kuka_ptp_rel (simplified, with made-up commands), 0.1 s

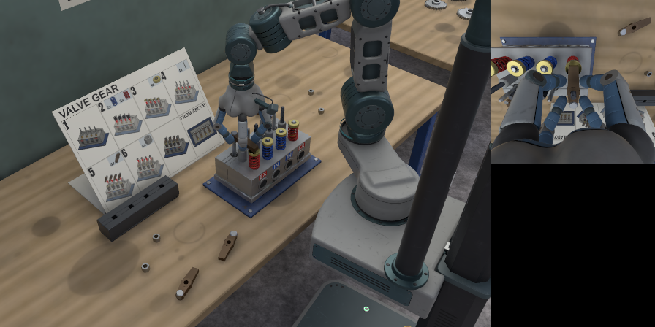R joints 41 -76 -2 121 0 61 -2, 428 57 174, 0 0 -100, 80 60 0, 40, tips 0 -30 158, 29 0 157, 0 29 158, -30 0 158. Torso joints 587. Base. Camera -172 883 996, 43 -61 -67, -82 -58 -1

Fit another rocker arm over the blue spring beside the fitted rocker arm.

PTP_REL {A1 -0.24, A2 0.16, A3 -0.78, A4 -0.85, A5 0.00, A6 1.63, A7 -0.17}
